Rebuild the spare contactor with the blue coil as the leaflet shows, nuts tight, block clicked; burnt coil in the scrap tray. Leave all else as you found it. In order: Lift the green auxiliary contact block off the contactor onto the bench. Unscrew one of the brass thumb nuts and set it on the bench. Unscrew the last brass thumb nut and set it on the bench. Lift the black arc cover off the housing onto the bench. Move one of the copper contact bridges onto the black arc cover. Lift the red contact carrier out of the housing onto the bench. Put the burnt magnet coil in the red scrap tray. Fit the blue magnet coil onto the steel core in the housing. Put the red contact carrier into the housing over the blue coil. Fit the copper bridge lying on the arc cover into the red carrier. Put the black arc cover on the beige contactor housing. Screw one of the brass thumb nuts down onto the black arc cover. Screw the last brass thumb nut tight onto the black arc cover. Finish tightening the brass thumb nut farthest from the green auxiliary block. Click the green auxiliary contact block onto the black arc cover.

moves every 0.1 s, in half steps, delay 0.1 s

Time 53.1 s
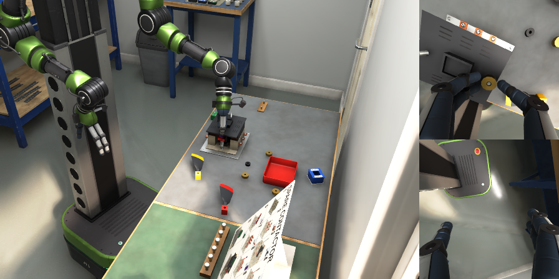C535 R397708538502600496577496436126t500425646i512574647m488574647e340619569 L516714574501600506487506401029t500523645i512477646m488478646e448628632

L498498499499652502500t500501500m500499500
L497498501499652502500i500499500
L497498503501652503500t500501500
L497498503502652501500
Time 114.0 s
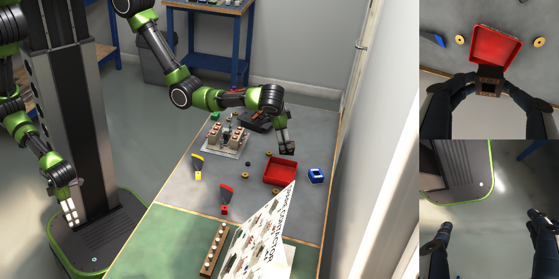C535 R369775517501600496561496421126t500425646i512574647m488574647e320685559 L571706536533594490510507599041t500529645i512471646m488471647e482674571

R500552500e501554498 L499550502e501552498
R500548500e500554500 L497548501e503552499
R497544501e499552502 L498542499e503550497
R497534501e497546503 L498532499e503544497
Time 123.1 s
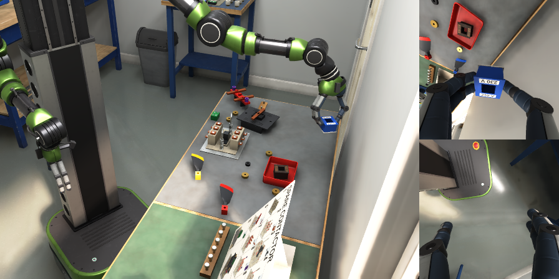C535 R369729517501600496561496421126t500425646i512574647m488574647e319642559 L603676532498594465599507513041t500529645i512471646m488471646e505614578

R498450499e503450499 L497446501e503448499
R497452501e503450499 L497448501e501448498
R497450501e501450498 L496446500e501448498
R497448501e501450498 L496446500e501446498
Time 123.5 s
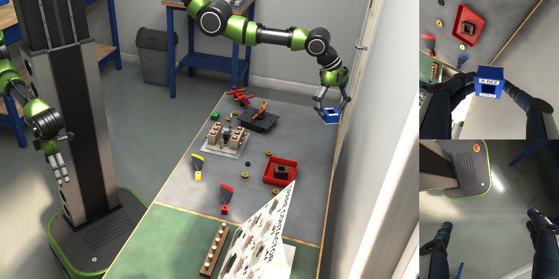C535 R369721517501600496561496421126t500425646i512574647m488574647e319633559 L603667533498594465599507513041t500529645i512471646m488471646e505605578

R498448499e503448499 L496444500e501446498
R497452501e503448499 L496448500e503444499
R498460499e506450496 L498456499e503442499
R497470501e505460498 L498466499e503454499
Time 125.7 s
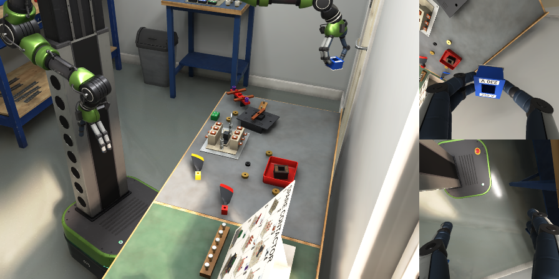C535 R399707541502600495577496436126t500425646i512574647m488574647e340619570 L623655609505593464593508535041t500529645i512471646m488471646e517591629

hold
hold
hold
hold
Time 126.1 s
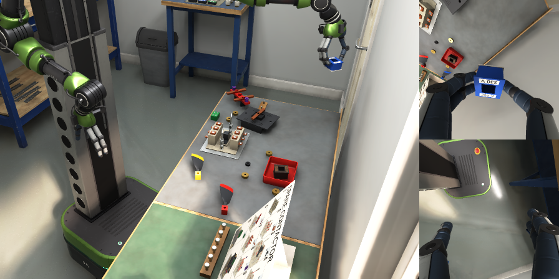C535 R396708537503600497577496436126t500425646i512574647m488574647e339619569 L621654603505594466594507535041t500529645i512471646m488471646e517590628

hold
hold
hold
hold
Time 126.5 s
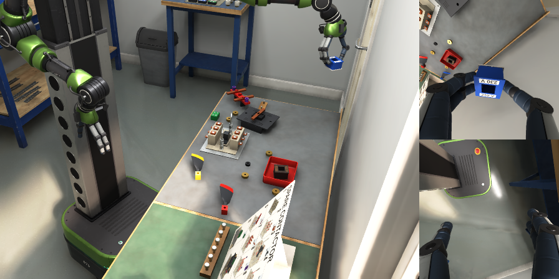C535 R397708540502600496577496436126t500425646i512574647m488574647e339619569 L622655606505594465593508535041t500529645i512471646m488471646e517590629

hold
hold
L482494502500496500500
L458492497500490500500
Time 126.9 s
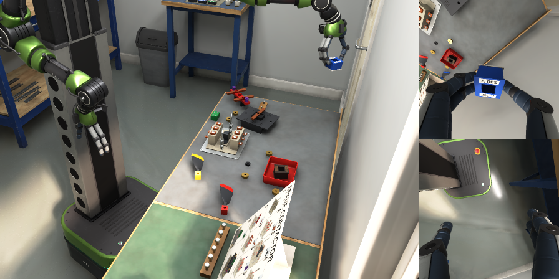C535 R397708538502600496577496436126t500425646i512574647m488574647e339619569 L621654605506594466593507535041t500529645i512471646m488471646e516591628

L419502488500482500500
L386514480500474500500
L358532474500468500500
L347544474500464500500
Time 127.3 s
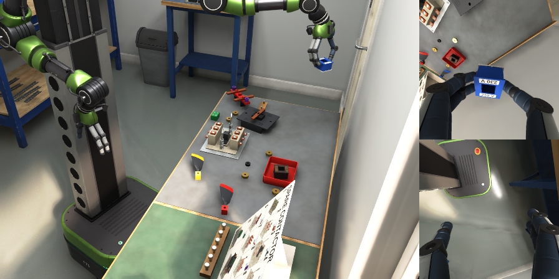C535 R397708539502600496577496436126t500425646i512574647m488574647e340619569 L609656603509594466589507545041t500529645i512471646m488471646e505603628

L343554475500462500500
L344560477500462500500
L347566476500464500500
L350570477500464500500
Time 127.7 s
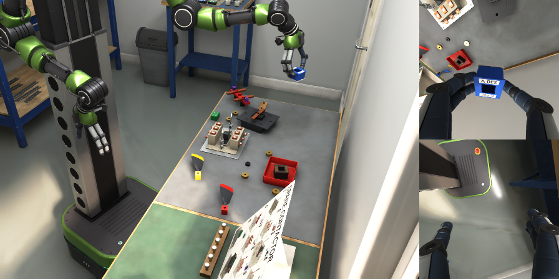C535 R397708539502600496577496436126t500425646i512574647m488574647e340619569 L583665599517594469577507564041t500529645i512471646m488471646e480620627

L353574476500464500500
L353576476499464502500
L355582477499466502500
L358586478499466502500
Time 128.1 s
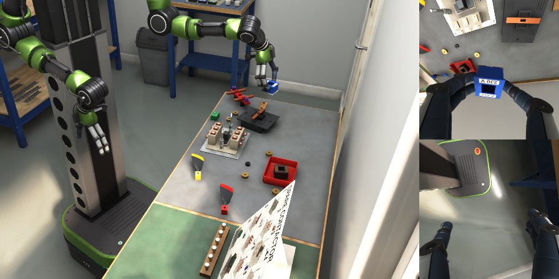C535 R397708539502600496577496436126t500425646i512574647m488574647e340619569 L558678595523594474562507578041t500529645i512471646m488471646e458627630

L364592480500468500500
L370598483500468500500
L378606484500470500500
L391612484500474500500
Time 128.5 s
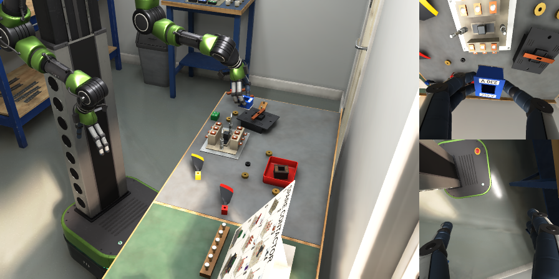C535 R397708539502600496577496436126t500425646i512574647m488574647e340619569 L535694592528594479545507589041t500529645i512471646m488471646e443628636

L415610487500480500500
L441602493499486502500
L467582496497492501500
L485560499
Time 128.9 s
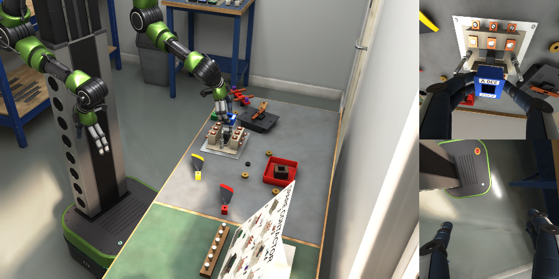C535 R397708539502600496577496436126t500425646i512574647m488574647e340619569 L521713590530594483535506594041t500529645i512471646m488471646e440628639

L494534500
hold
L500500500500500500500
hold
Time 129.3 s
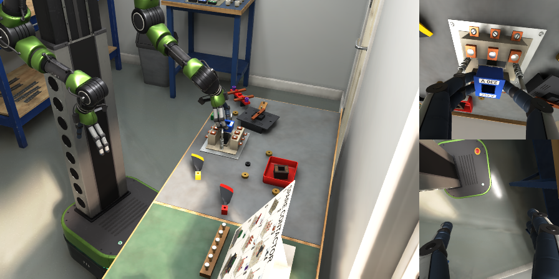C535 R397708539502600496577496436126t500425646i512574647m488574647e340619569 L520719590530594482534507594041t500529645i512471646m488471646e441628637

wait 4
L502500501
hold
hold
hold
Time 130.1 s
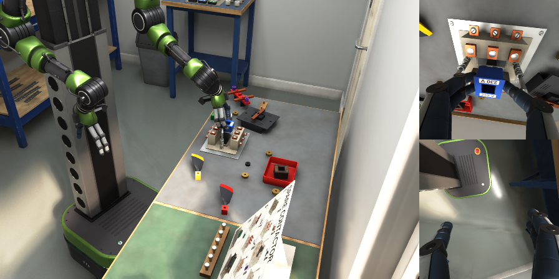C535 R397708539502600496577496436126t500425646i512574647m488574647e340619569 L521719590530594482534507594041t500529645i512471646m488471646e442628637

L497508501
L497520501501502498500
L497526501
L497528501
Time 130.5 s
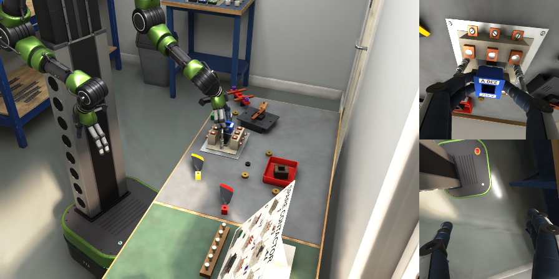C535 R397708539502600496577496436126t500425646i512574647m488574647e340619569 L521721590530594482534507594041t500529645i512471646m488471646e442628637

L498528499
L499528502
L500530500
L499528502
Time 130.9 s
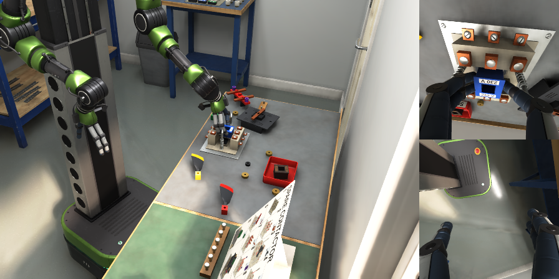C535 R397708539502600496577496436126t500425646i512574647m488574647e340619569 L520726590531594482535506594041t500529645i512471646m488471646e444628635

L499526502
L500520500
hold
hold
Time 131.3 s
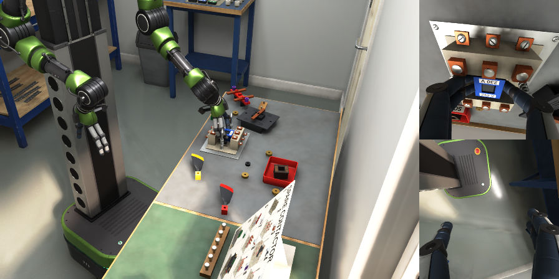C535 R397708539502600496577496436126t500425646i512574647m488574647e340619569 L521731590531594482535506594041t500529645i512471646m488471646e446628632

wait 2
L500502500t500493499i500506499m500506499
L500502500500498500500t500501500i500501500m500501500
Lt500501500i500499500m500499500
L500498500500500500500t500502500i500497500m500497500
L499482502t500503500i500496500m500496500
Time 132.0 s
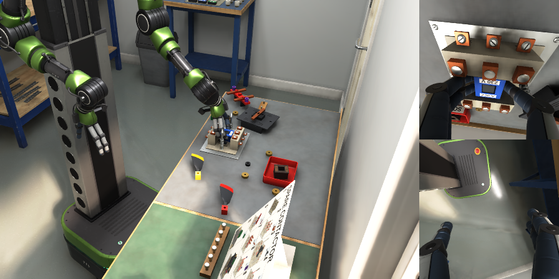C535 R397708539502600496577496436126t500425646i512574647m488574647e340619569 L520731590531593482534507594044t500531645i512470646m488470646e447628632

L499458502
L499434504
L500412506500502500500t500496500i500504500m500504500
L504388523501506503500
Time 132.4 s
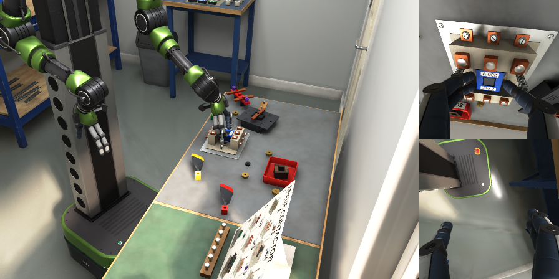C535 R397708539502600496577496436126t500425646i512574647m488574647e340619569 L521724590531594482535506594049t500534645i512467646m488467646e442628636

L511370545502512505500i500505500m500505500
L522374583505522508500t500499500i500501500m500501500
L529392616508532512500t500496500i500503500m500503500
L536426646511540515500t500498500
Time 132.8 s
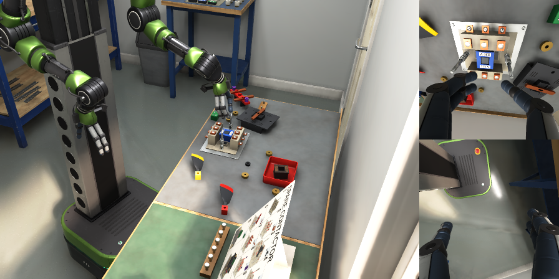C535 R397708539502600496577496436126t500425646i512574647m488574647e340619569 L522706596527595481540507591041t500530645i512471646m488471646e435628642

L541456661513544516500t500496499i500504499m500504499
L543486668516546515500t500500501i500501500m500501500
L542508670517546513500t500495499i500503499m500504499
L542528670517546511500t500501501i500499501m500499501
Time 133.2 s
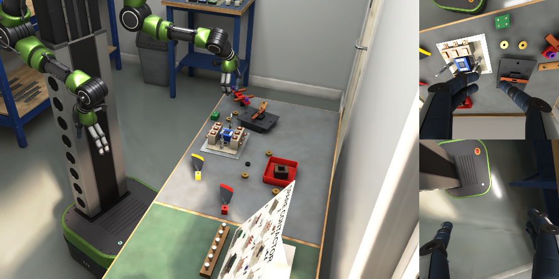C535 R397708539502600496577496436126t500425646i512574647m488574647e340619569 L529696621513598482561506579035t500526645i512474646m488474646e429628641

L543542668517546511500i500499501m500499501
L541558663520544510500i500499501
L540568654519542507500
L533574632517536506500
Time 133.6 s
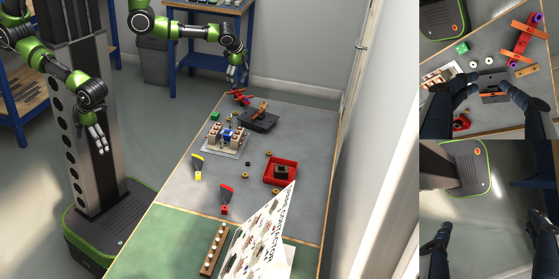C535 R397708539502600496577496436126t500425646i512574647m488574647e340619569 L536702649502599489580505560036t500527646i512474647m488474647e436628637

L525574608514528503500
L514566570510518502500
L507552537506510500500
L501532513
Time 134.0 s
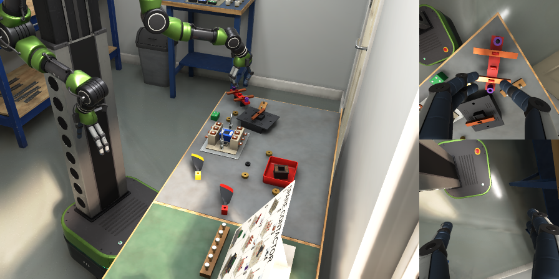C535 R397708539502600496577496436126t500425646i512574647m488574647e340619569 L541714669498600497589503545036t500527646i512474647m488474647e448628639

L500516504
hold
L498502499
hold
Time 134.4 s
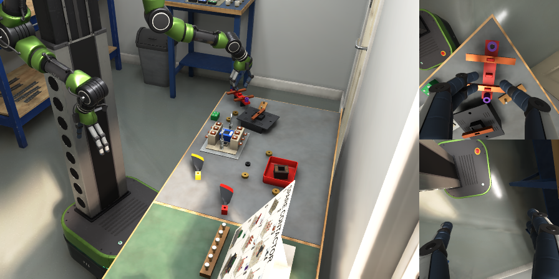C535 R397708539502600496577496436126t500425646i512574647m488574647e340619569 L541719671498600499590503544036t500527646i512474647m488474647e451628640

L498500499
hold
R498500499
L498508499
L498526499
L498544499
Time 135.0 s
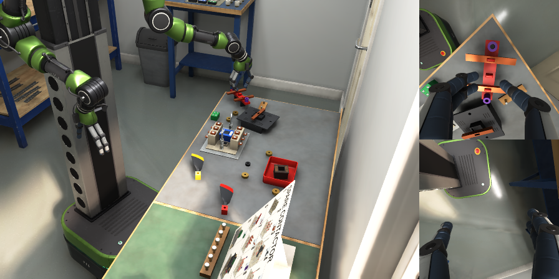C535 R397708539502600496577496436126t500425646i512574647m488574647e340619569 L541720671498600499590503544036t500527646i512474647m488474647e452628640

L498554499
L500552500t500494500i500505500m500506500
L498544499
L500530500t500494500i500505500m500506500
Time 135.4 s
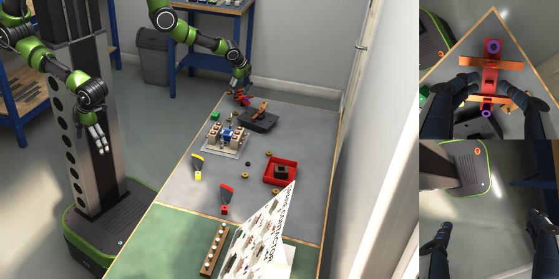C535 R397708539502600496577496436126t500425646i512574647m488574647e340619569 L541729671498600499590503544029t500523646i512477647m488477647e457627642

L498516499t500494500i500505500m500506500
Lt500499500i500505500m500501500
Lt500496498i500504498m500504498
Lt500489496i500508497m500510497
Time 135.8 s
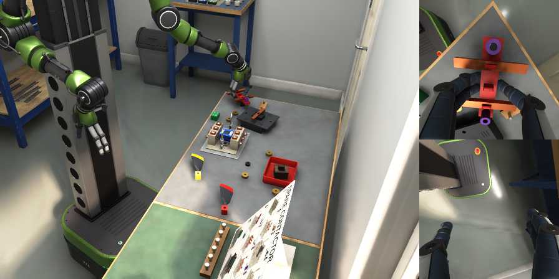C535 R397708539502600496577496436126t500425646i512574647m488574647e340619569 L541731671498600499590503544024t500521646i512480647m488479647e458627642

Lt500483493i500512495m500514495
Lt500482493i500513496m500514495
hold
L498488499500502500500t500484494m500514495
L497468497
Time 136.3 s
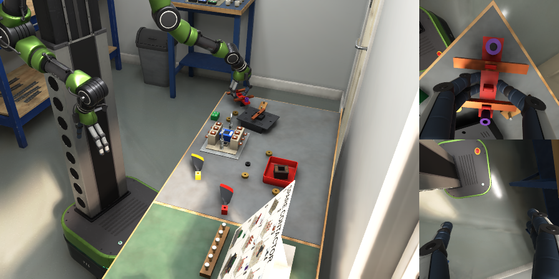C535 R397708539502600496577496436126t500425646i512574647m488574647e340619569 L541732671498600499590503544022t500519645i512480646m488480647e458627642

L494438481500506500500
L490406453501512498500
L481388420500522500500
L474382394500530500500
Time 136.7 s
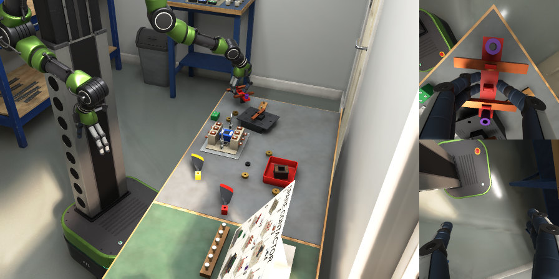C535 R397708539502600496577496436126t500425646i512574647m488574647e340619569 L541724668497600499591503541023t500520645i512480647m488480647e452628640

L468386375500534500500
L466394363500538500500
L467404357500540500500
L466414352498540499500
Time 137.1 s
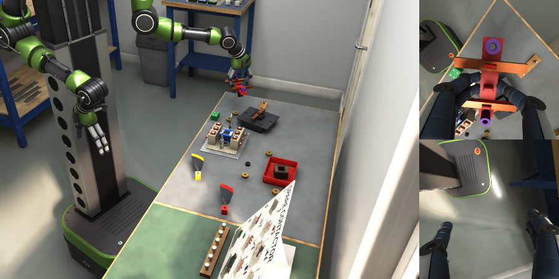C535 R397708539502600496577496436126t500425646i512574647m488574647e340619569 L535703645498600500598502520022t500520645i512480647m488480647e434628637

L464426347497542501500
L463436345497542501500
L460452339497544501500
L462470336497546501500
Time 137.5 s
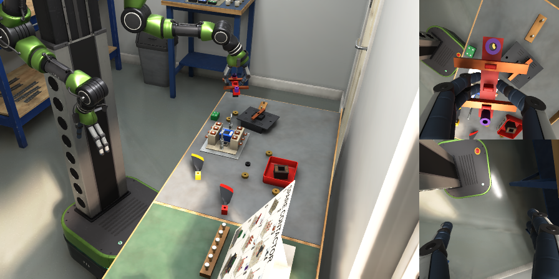C535 R397708539502600496577496436126t500425646i512574647m488574647e340619569 L529691620497600501600503496022t500520645i512480647m488480647e429628641

L465504345497544501500
L471542363498538499500
L477576397498528499500
L486600437
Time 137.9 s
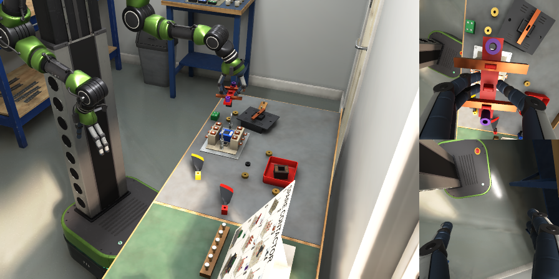C535 R397708538502600496577496436126t500425646i512574647m488574647e340619569 L523693595498600502596503472022t500520645i512480647m488480647e434628642

L492598469497508501500
L495580490
L499550497
L499524502
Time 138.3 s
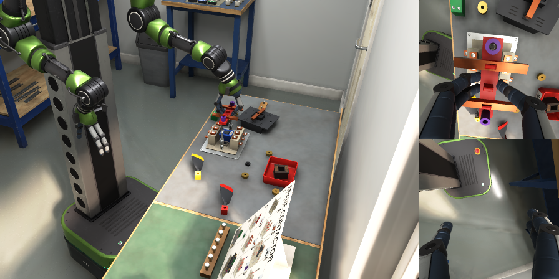C535 R397708538502600496577496436126t500425646i512574647m488574647e340619569 L522707589497600501594503467022t500520645i512480647m488480647e437628640

L499508502
hold
hold
hold
